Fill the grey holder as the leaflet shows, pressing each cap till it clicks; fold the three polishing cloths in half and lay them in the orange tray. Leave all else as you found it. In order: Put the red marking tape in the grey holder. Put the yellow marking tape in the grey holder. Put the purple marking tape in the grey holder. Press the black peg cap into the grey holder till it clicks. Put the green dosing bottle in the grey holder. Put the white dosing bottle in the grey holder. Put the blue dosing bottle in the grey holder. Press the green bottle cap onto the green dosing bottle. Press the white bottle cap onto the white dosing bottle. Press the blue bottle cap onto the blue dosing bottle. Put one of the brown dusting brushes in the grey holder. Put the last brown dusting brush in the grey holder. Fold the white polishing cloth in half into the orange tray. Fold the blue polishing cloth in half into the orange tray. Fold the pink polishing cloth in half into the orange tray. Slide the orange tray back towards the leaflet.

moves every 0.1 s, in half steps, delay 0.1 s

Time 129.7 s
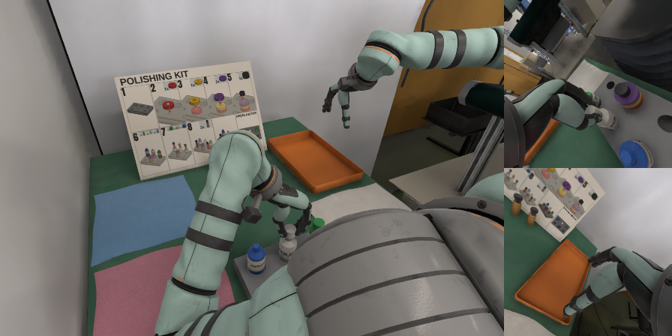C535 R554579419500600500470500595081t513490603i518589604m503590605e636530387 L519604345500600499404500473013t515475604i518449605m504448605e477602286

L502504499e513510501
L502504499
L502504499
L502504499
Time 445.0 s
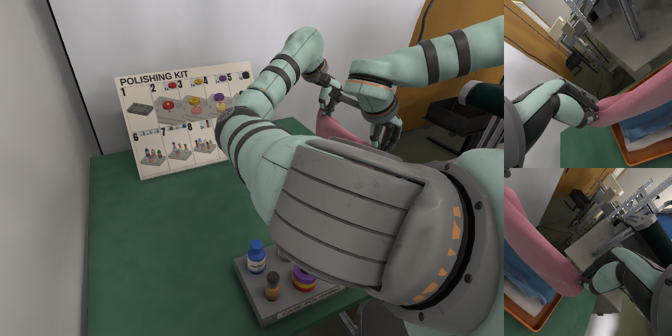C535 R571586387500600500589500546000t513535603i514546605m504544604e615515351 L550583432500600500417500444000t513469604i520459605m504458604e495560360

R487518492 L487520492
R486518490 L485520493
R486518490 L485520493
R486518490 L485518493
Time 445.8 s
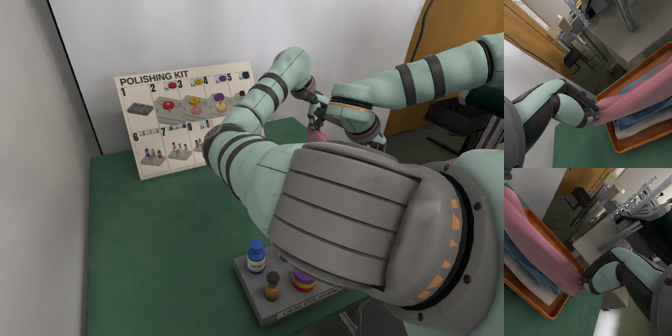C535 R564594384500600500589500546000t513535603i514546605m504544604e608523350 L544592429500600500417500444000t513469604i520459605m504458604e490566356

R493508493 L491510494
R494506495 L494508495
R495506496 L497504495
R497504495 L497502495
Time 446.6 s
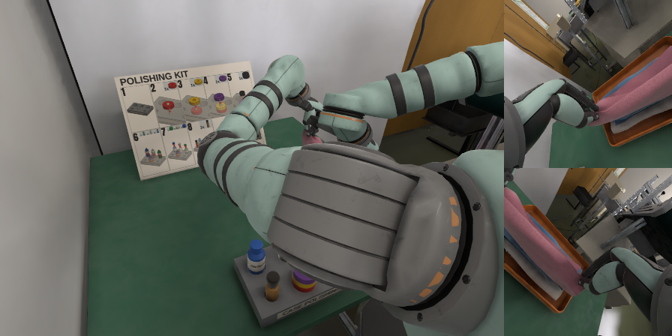C535 R561597383500600500589500546000t513535603i514546605m504544604e606525349 L542595429500600500417500444000t513469604i520459605m504458604e488568355

hold
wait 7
R503500498 L503498498
L503500498
R504504499 L503504498
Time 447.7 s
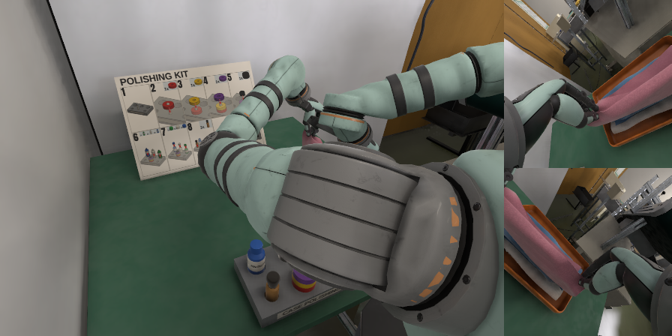C535 R562598383500600500589500546000t513535603i514546605m504544604e606525350 L542596429500600500417500444000t513469604i520459605m504458604e489568355

R504508499 L504508499
R506510501 L507510503
R510512503 L510514503
R515514504 L512516504
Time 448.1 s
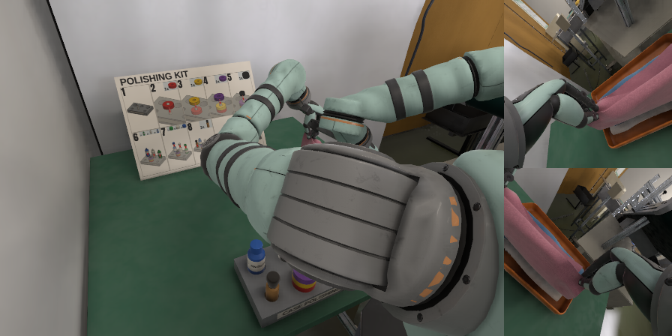C535 R563601384500600500589500546000t513535603i514546605m504544604e606527350 L544599430500600500417500444000t513469604i520459605m504458604e490569355

R518514505 L516514506
R520512508 L520512508
R523510508 L523512508
R523510508 L523512508
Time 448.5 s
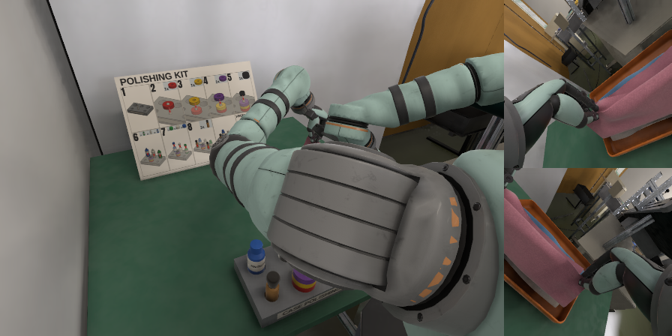C535 R567604386500600500589500546000t513535603i514546605m504544604e609529351 L547603432500600500417500444000t513469604i520459605m504458604e495570356

R524510510 L523510508
R526510509 L523510508
R525510507 L523510508
R522510507 L522510507
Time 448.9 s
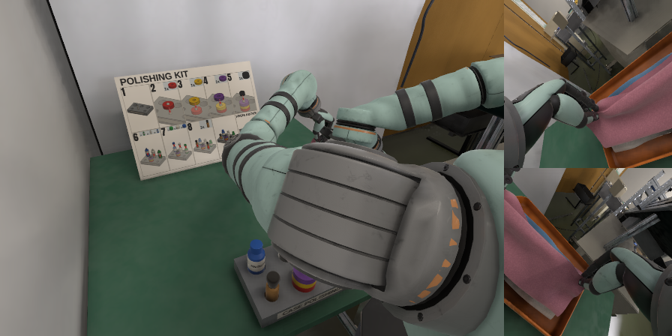C535 R572607389500600500589500546000t513535603i514546605m504544604e613531353 L552606434500600500417500444000t513469604i520459605m504458604e500570358

R522510507 L518510505
R519508506 L515508504
R516506506 L515506504
R514506502 L512506504
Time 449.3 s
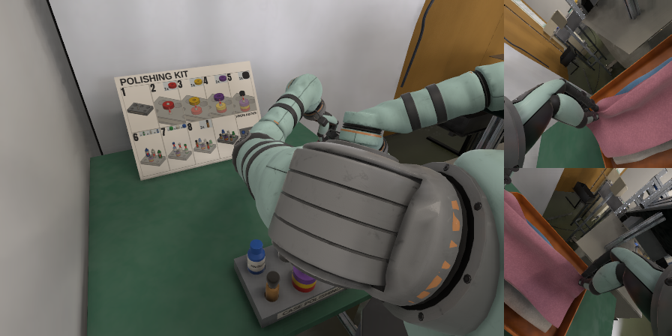C535 R575609391500600500589500546000t513535603i514546605m504544604e616532354 L555609436500600500417500444000t513469604i520459605m504458604e504570359

R513504501 L511504502
R511502502 L507502500
R508502501 L507500500
R507500500 L506500498
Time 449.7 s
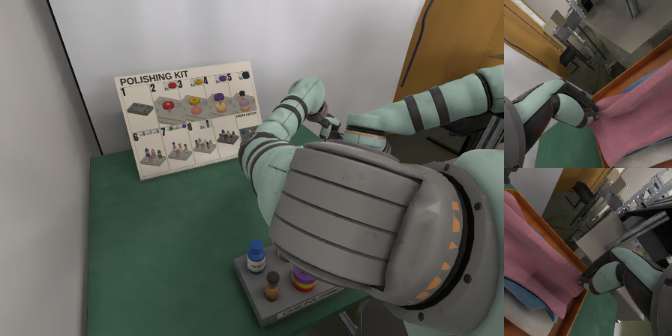C535 R577611392500600500589500546000t513535603i514546605m504544604e617533354 L557610437500600500417500444000t513469604i520459605m504458604e506570359

L503498498
R503498498
hold
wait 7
Re501510502
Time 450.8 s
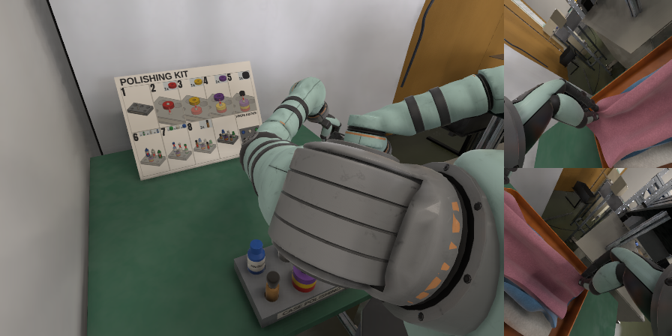C535 R578611392500600500589500546000t513535603i514546605m504544604e617533354 L557611437500600500417500444000t513469604i520459605m504458604e506570359

Re510522503
Re515532504
Re515536504
R500496497
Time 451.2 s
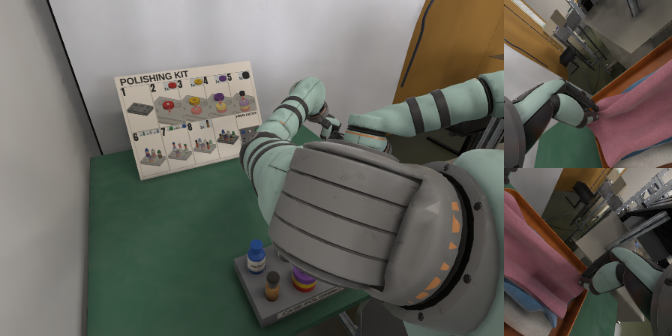C535 R578611392500600500589500546000t513535603i514546605m504544604e621538355 L557610437500600500417500444000t513469604i520459605m504458604e506570359

L499494496
R497492495 L497490495
R493488493 L493486493
R490484490 L490482492
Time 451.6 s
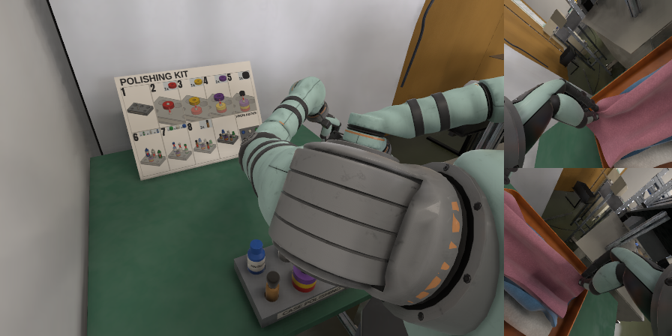C535 R577610391500600500589500546000t513535603i514546605m504544604e620538355 L557609436500600500417500444000t513469604i520459605m504458604e505570359

R488480489 L489478491
R485478489 L485476489
R481476487 L482474488
R478476486 L481472487
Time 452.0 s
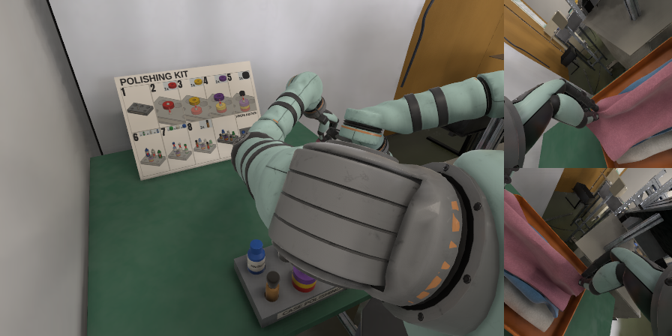C535 R573606390500600500589500546000t513535603i514546605m504544604e617535354 L553605435500600500417500444000t513469604i520459605m504458604e501570358

R477476484 L478472486
R475478486 L477476484
R474482484 L474478484
R473486482 L474482484
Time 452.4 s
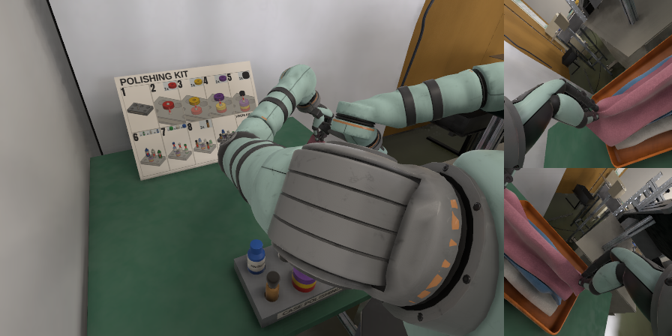C535 R568602387500600500589500546000t513535603i514546605m504544604e612533353 L548601432500600501417500444000t513469604i520459605m504458604e494569357

R474490484 L474488484
R477496484 L474494484
R480500485 L477498484
R482502488 L482498488
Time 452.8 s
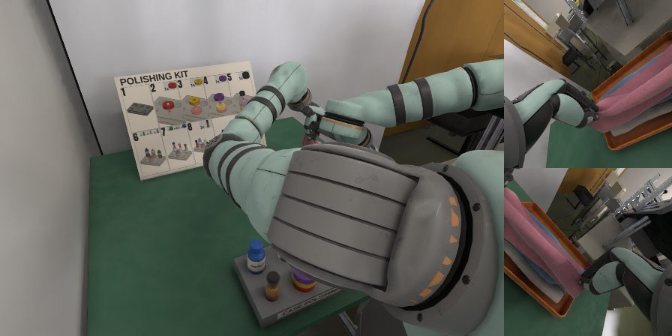C535 R561601383500600500589500546000t513535603i514546605m504544604e607533351 L541599429500600501417500444000t513469604i520459605m504458604e489570354

R486504490 L486502490
R489504491 L489502491
R493502493 L493500493
R495502493e493516497 L494500495
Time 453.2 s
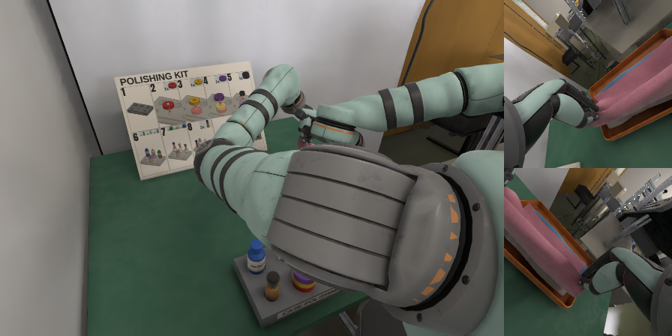C535 R558603382500600500589500546000t513535603i514546605m504544604e604534349 L539600427500600500417500444000t513469604i520459605m504458604e486571352

R497500495e497518500 L497500495
Re497512500
hold
hold
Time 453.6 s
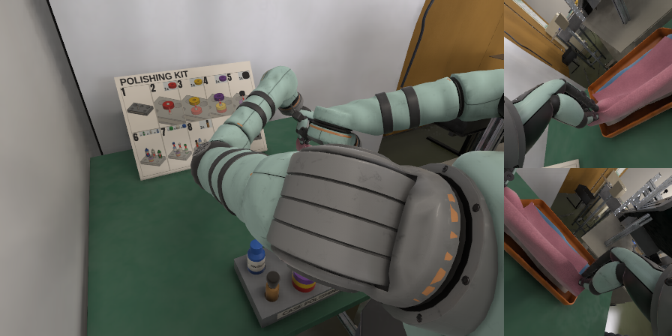C535 R557603382500600500589500546000t513535603i514546605m504544604e604536349 L538600427500600500417500444000t513469604i520459605m504458604e486571352

hold
hold
L500496497
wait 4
R503500498 L503498498
R503502498 L503502498
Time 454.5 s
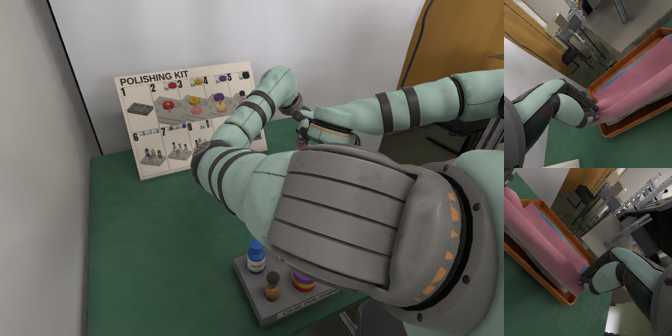C535 R557603382500600500589500546000t513535603i514546605m504544604e604536349 L538601427500600500417500444000t513469604i520459605m504458604e486571352

R503504498 L503506498
R506508498 L504508499
R507512500 L506510501
R510512500 L508514501
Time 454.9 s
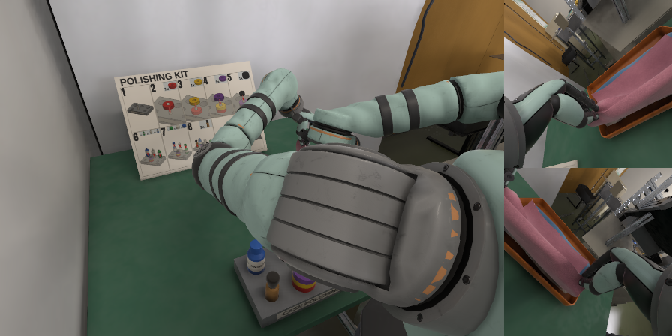C535 R558605382500600500589500546000t513535603i514546605m504544604e604538350 L538603427500600500417500444000t513469604i520459605m504458604e487572352

R515510504 L515512504
R522506507 L523508508
R526502509 L527502510
R526500509 L527500510
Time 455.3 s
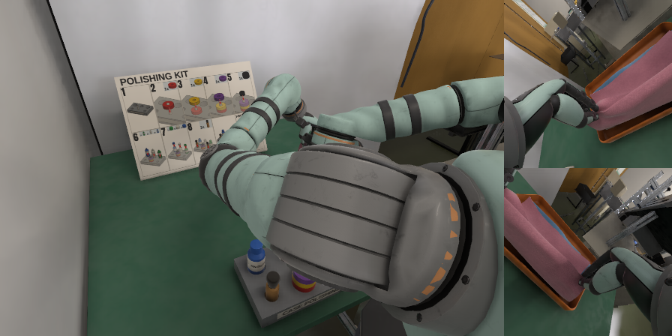C535 R562608384500600500589500546000t513535603i514546605m504544604e607539351 L543606430500600500417500444000t513469604i520459605m504458604e491573353

R526498509 L527500510
R526498509e515492507 L526500509
R526502509e513494505 L526502509
R526504509 L526504509
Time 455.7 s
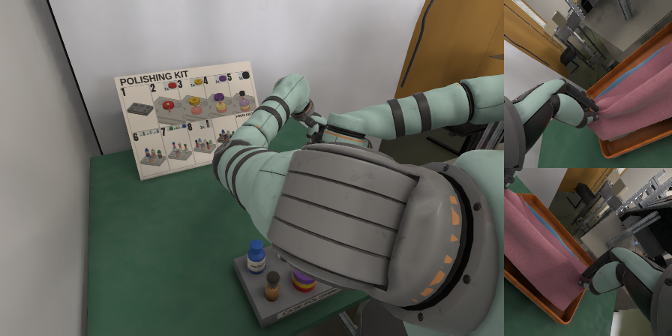C535 R567609387500600500589500546000t513535603i514546605m504544604e612537353 L548607432500600500417500444000t513469604i520459605m504458604e496572356

R526504509 L526506509
R525506507 L523506508
R522506507 L519506506
R519506506 L515508504
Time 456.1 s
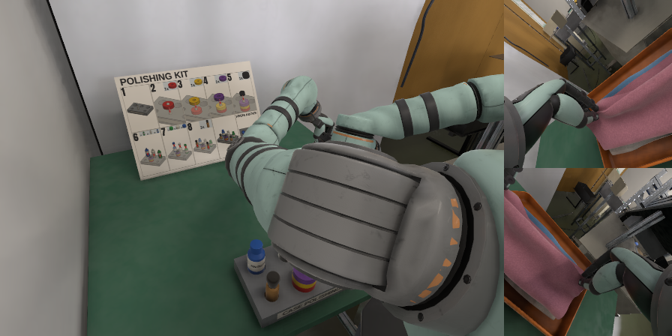C535 R572610389500600500589500546000t513535603i514546605m504544604e616538354 L553609435500600500417500444000t513469604i520459605m504458604e502572358

R515504504 L514506502
R512504504 L512504504
R511504502 L510502503
R510502500 L507502500
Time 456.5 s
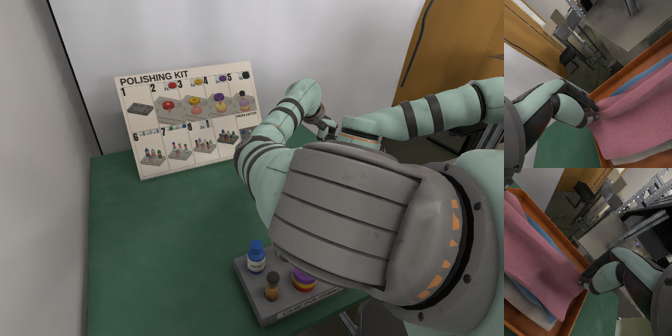C535 R575612390500600500589500546000t513535603i514546605m504544604e618539354 L555611436500600500417500444000t513469604i520459605m504458604e505571359

R507500500 L506500498
hold
L503496498
hold
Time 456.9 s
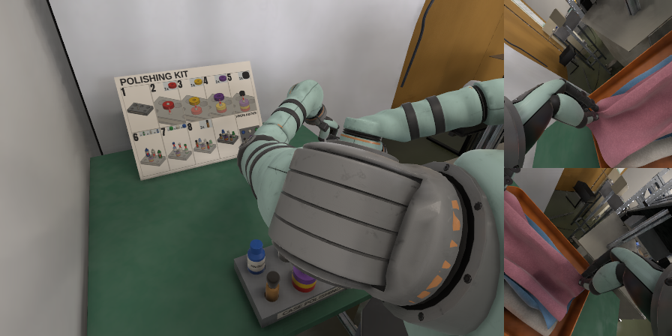C535 R575613391500600500589500546000t513535603i514546605m504544604e618539355 L556612436500600500417500444000t513469604i520459605m504458604e505572359

hold
L500496497
hold
hold
hold
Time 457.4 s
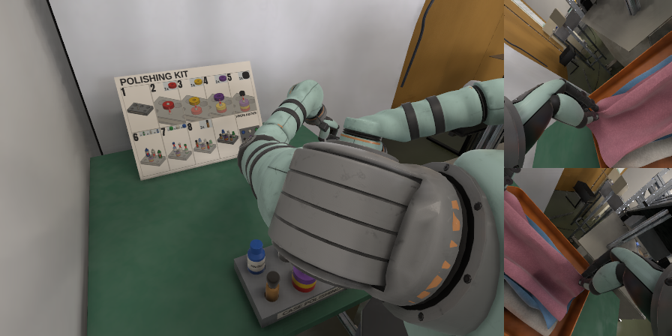C535 R575613391500600500589500546000t513535603i514546605m504544604e618539355 L556612436500600500417500444000t513469604i520459605m504458604e505572359

hold
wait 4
Re489484498
Re482470495
Re481472494
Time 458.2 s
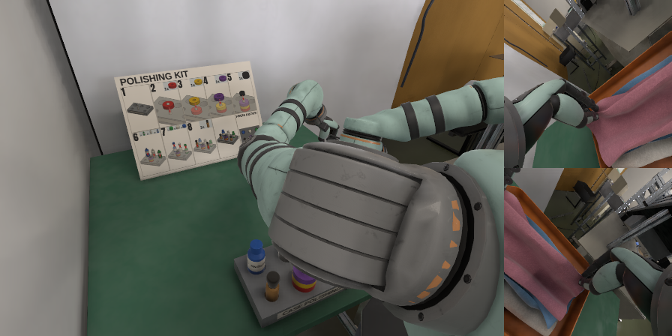C535 R575613391500600500589500546000t513535603i514546605m504544604e616536354 L556612436500600500417500444000t513469604i520459605m504458604e505572359

hold
R503496498
hold
hold
